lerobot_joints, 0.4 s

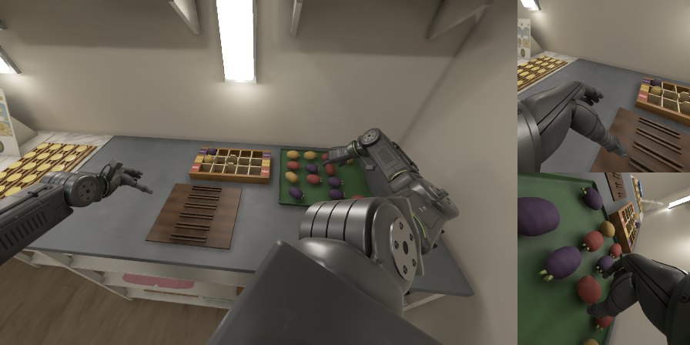R joints -44 51 60 62 99 -66 -108, 201 -735 914, 16 -39 -91, 85 52 -7, 35, tips 13 7 104, 13 72 106, 5 37 62, -8 34 55, -18 33 50. L joints 91 -2 -111 57 97 -25 62, 614 -184 1032, -18 -58 -80, -97 22 7, 81, tips 13 10 103, 18 -89 104, 3 -90 105, -11 -90 102, -24 -88 86. Torso joints 799. Base. Head -54 45. Camera 100 -69 1472, 41 -57 -71, -81 -59 0
{"right_j1.pos": -43.8, "right_j2.pos": 51.4, "right_j3.pos": 60.0, "right_j4.pos": 62.3, "right_j5.pos": 98.7, "right_j6.pos": -65.8, "right_j7.pos": -107.6, "right_grip.pos": 43, "right_thumb_x.pos": 12.8, "right_thumb_y.pos": 6.9, "right_thumb_z.pos": 104.5, "right_index_x.pos": 12.7, "right_index_y.pos": 71.9, "right_index_z.pos": 105.5, "right_middle_x.pos": 5.5, "right_middle_y.pos": 36.9, "right_middle_z.pos": 62.2, "right_ring_x.pos": -8.3, "right_ring_y.pos": 34.3, "right_ring_z.pos": 55.3, "right_little_x.pos": -17.7, "right_little_y.pos": 33.3, "right_little_z.pos": 49.7, "left_j1.pos": 90.7, "left_j2.pos": -2.4, "left_j3.pos": -111.2, "left_j4.pos": 56.6, "left_j5.pos": 96.9, "left_j6.pos": -25.3, "left_j7.pos": 62.1, "left_grip.pos": 100, "left_thumb_x.pos": 12.7, "left_thumb_y.pos": 10.4, "left_thumb_z.pos": 103.3, "left_index_x.pos": 17.7, "left_index_y.pos": -89.1, "left_index_z.pos": 104.2, "left_middle_x.pos": 3.3, "left_middle_y.pos": -89.6, "left_middle_z.pos": 105.2, "left_ring_x.pos": -10.5, "left_ring_y.pos": -90.1, "left_ring_z.pos": 102.1, "left_little_x.pos": -23.7, "left_little_y.pos": -87.9, "left_little_z.pos": 85.7, "t1.pos": 799.0, "forward.pos": 0.0, "left.pos": 0.0, "turn_left.pos": 0.0, "pan.pos": -54.1, "tilt.pos": 45.0}

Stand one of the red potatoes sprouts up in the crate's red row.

{"right_j1.pos": -39.0, "right_j2.pos": 51.9, "right_j3.pos": 55.7, "right_j4.pos": 56.6, "right_j5.pos": 98.8, "right_j6.pos": -64.6, "right_j7.pos": -111.9, "right_grip.pos": 43, "right_thumb_x.pos": 12.9, "right_thumb_y.pos": 6.9, "right_thumb_z.pos": 104.5, "right_index_x.pos": 12.7, "right_index_y.pos": 71.9, "right_index_z.pos": 105.5, "right_middle_x.pos": 5.5, "right_middle_y.pos": 36.3, "right_middle_z.pos": 61.8, "right_ring_x.pos": -8.3, "right_ring_y.pos": 34.3, "right_ring_z.pos": 55.5, "right_little_x.pos": -18.4, "right_little_y.pos": 33.2, "right_little_z.pos": 49.1, "left_j1.pos": 90.8, "left_j2.pos": -2.3, "left_j3.pos": -111.2, "left_j4.pos": 56.8, "left_j5.pos": 96.8, "left_j6.pos": -25.2, "left_j7.pos": 62.3, "left_grip.pos": 100, "left_thumb_x.pos": 12.7, "left_thumb_y.pos": 10.3, "left_thumb_z.pos": 103.3, "left_index_x.pos": 17.7, "left_index_y.pos": -89.1, "left_index_z.pos": 104.2, "left_middle_x.pos": 3.3, "left_middle_y.pos": -89.6, "left_middle_z.pos": 105.2, "left_ring_x.pos": -10.5, "left_ring_y.pos": -90.1, "left_ring_z.pos": 102.1, "left_little_x.pos": -23.7, "left_little_y.pos": -87.9, "left_little_z.pos": 85.7, "t1.pos": 799.1, "forward.pos": 0.0, "left.pos": -0.1, "turn_left.pos": 0.0, "pan.pos": -54.0, "tilt.pos": 45.0}
